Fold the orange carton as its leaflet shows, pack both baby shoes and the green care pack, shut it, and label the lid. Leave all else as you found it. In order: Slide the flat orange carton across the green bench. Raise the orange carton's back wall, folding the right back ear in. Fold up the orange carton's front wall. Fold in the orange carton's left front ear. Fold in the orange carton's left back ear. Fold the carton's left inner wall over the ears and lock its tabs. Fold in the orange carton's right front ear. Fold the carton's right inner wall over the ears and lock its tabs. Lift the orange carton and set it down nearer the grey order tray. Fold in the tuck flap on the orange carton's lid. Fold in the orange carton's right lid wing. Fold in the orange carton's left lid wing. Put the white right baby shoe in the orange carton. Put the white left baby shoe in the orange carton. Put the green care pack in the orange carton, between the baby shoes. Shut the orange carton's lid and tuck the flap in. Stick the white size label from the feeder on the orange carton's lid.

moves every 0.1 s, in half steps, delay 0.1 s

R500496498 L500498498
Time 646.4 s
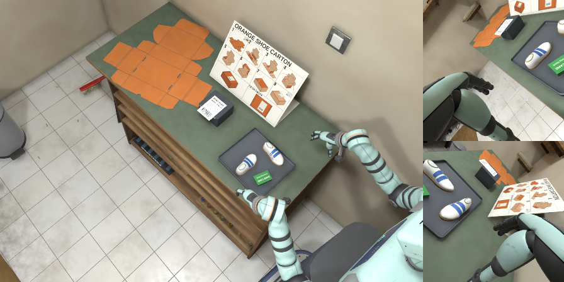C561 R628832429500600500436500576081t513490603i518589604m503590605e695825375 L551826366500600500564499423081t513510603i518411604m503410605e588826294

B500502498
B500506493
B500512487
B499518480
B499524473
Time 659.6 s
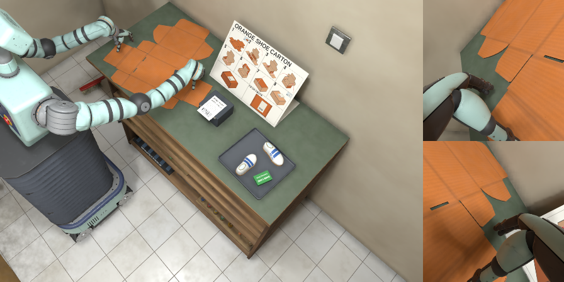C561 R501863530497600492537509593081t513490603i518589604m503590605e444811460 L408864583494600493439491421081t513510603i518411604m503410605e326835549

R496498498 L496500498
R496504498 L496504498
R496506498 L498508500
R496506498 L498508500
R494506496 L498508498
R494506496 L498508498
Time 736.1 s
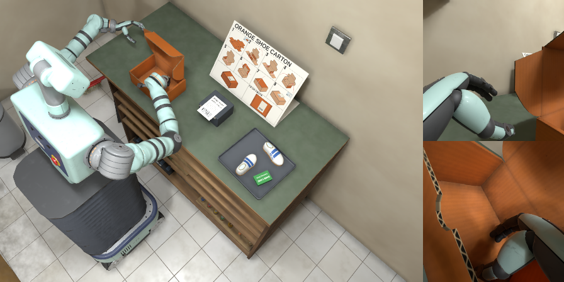C561 R461868520500600500532500595053t512506605i518571605m504572605e476828427 L430840577572552454432541439053t513493604i518428605m504428605e346832521

hold
hold
Rt502500500m500500501
Ri501501500 L504498500
L504498502
L504498500
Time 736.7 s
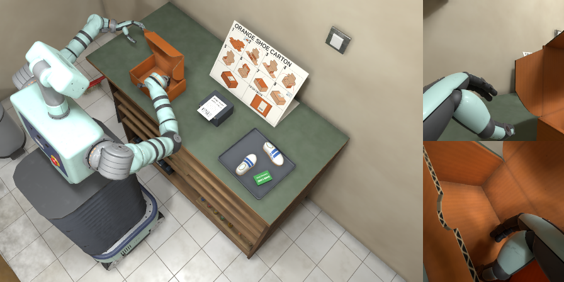C561 R461868520500600500532500595053t512506604i517571605m503572605e476828427 L430840577572552454432540439053t513493604i518428605m504428605e347832521

Rt502501500
Rt503501500
hold
Ri501502500 L509498493
R498520496 L524498476
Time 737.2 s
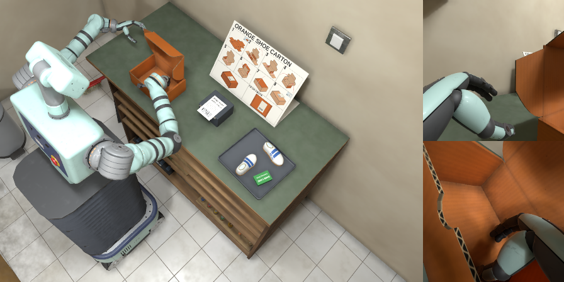C561 R461868520501600501532499595053t512506604i518572605m504572605e476828427 L431840576572552454432540439053t513493604i518428605m504428605e347832521

Ri501502501 L535498462
Ri500502501m500501502 L537498458
L521498457500502498500
Rt504502501 L485500455502502496500
L461502449504502494500
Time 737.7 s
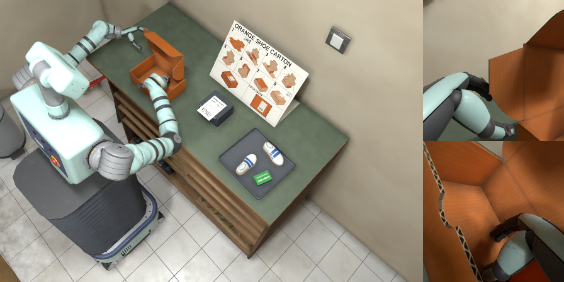C561 R461868520501600501531499595053t512506604i518572606m503572605e476828427 L435840565572552455432542440053t513493604i518428605m504428605e344837515

Rt504502501 L460504445505502490500
R500522496 L472500442507502490500i500501500
R500522496 L490492441507504490500
Ri500502499 L508484442507504488500i501504500
L528480448507502488500
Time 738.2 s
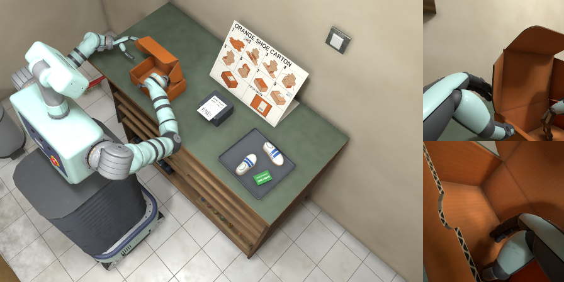C561 R461868520501600501531499595053t512506605i518571606m503572605e476828427 L430839550576548457436551443054t513493604i517426605m504428605e335845503

Rt505502500i500503499 L545480455509502491500i501504500
Ri500501500m500502501 L559486466509504491500
Ri500499500 L568496479509504491500i501502500
L569508491509502491500
Rt505503501 L562514502509500493500i501499500
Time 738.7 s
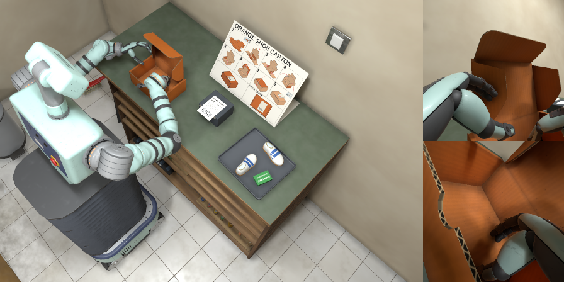C561 R461868520501600500531499595054t512506604i518573605m503572605e475828427 L445838542580545459440561449051t513493604i518430605m504429605e346848500

L553516512506500494500i500498500
Ri500498501 L537514513504500494500m499498500
Rt505503501i500499501 L518506507
Ri500499500 L486494497500500504500
L441478482493500510500
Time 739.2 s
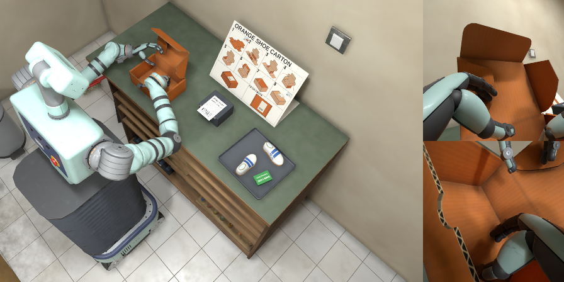C561 R461868520500600500531500595053t512507605i518572606m504572605e476828427 L452840544581543461442565451052t513493604i518429605m503429605e353848500

Rt502503500m500500501 L405476485487498513500e404500495
Rt501507500i500497500m500498500 L385492508485498515500m500498501e402490499
Rt501508499i500496500m500497500 L404506521487500513500
Rt501507500i500497500m500498500 L451504515m500501500
Rt501505500
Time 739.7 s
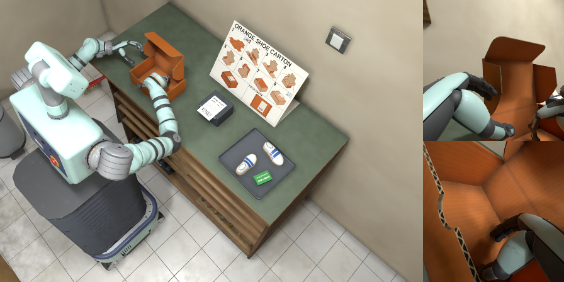C561 R461868520501600500532500595053t512506604i518572605m503572605e475828427 L429838544577548457436553444053t513493604i518429605m503427606e333846500

Rt501504500i500498500
Ri500499500m500499500
Rt501503500
hold
R500516494 L498498498
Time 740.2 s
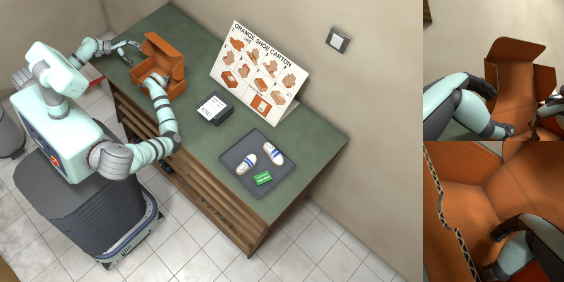C561 R461868520500600500532500595053t512506604i517572605m503572604e475828427 L429838545577548457436553445052t513493604i518429605m503428605e333846500

R497474492t501501501i500501501m500501501 L477488478500500502500
R493426487t501496501i500505501m500505501e516484505 L453476457502502504500
R485394483t500491500i500508500m500508500e517474509 L447472462511506511500
R480396475t500491500i500507500m500508500e511476511 L451476481519512517500
R472416466 L460482505524516526500
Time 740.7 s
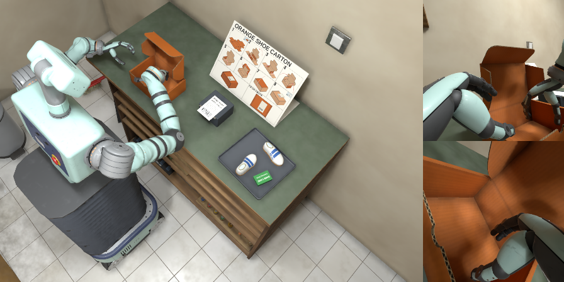C561 R459852518500600500532500595063t512502605i518578606m503578605e478826427 L419834539572555458431552449052t513493604i518428605m503428605e323845497

R469440458i500502500 L468486524530520534500
R479458452498496498500 L474488532534520536500
R498472446500492496500 L476488532534520536500
R527482434501484492500 L476488530533520538500
R554490422501478490500 L476490530535520539500
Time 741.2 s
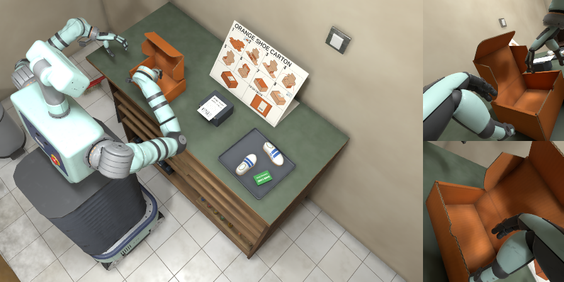C561 R456840504504600501526498597071t512497605i518581606m503581605e483826421 L409833547539587470408535480052t513493604i518428605m503428605e315824516

R570494413503474488500 L476490530536520537500
R579496409503470486500 L474490530534520536500e509446541
R583496410501470484500 L474490532534518536500
R584498412501470484500 L476492530532518534500
R584498412503470486500 L483492519520512523500
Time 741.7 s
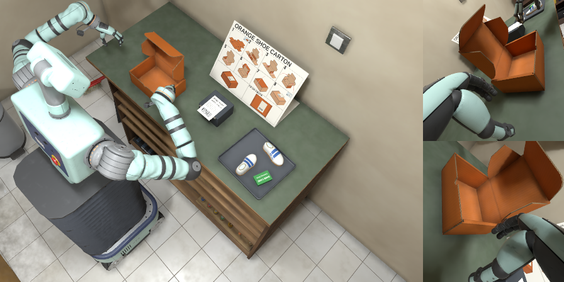C561 R477839481516598507499493600071t512497605i518581606m503581605e498824391 L401831558504600497400504505052t513493604i518428605m503428605e316809527

R586496414503470486500
R588496414503470484500e508466380
R590498416503470484500e498466388 L500498496502500500500
R590498418503470484500e493460397
R588500420503472484500e488460411
